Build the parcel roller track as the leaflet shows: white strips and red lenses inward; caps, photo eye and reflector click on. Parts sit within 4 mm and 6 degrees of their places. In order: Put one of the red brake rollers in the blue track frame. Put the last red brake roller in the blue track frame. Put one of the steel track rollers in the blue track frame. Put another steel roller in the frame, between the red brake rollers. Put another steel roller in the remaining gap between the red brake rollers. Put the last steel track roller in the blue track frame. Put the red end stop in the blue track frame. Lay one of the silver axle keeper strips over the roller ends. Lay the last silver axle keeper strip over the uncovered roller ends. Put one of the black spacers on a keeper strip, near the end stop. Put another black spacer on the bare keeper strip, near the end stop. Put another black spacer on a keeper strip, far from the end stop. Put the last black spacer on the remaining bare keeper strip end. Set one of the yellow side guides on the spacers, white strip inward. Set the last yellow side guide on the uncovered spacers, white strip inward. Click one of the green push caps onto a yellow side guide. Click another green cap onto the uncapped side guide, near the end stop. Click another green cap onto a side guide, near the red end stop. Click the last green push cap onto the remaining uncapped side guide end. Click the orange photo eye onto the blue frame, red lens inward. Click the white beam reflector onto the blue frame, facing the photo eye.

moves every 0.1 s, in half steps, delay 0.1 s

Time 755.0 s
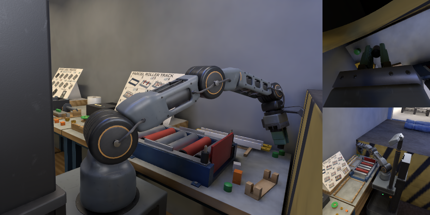C509 R619553423524593474425501434020e533499396

R398422510500480500500
R382448505498478502500
R370470504498476502500
R366486503500474502500
R365496501500472502500
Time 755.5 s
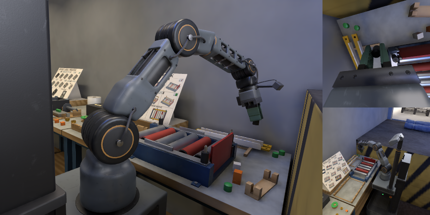C509 R590535425530593479440501420020e508471388

R365500501500472502500
R366500501500472502500
R366500501500472502500
R366500503500472502500
R364500503500470502500
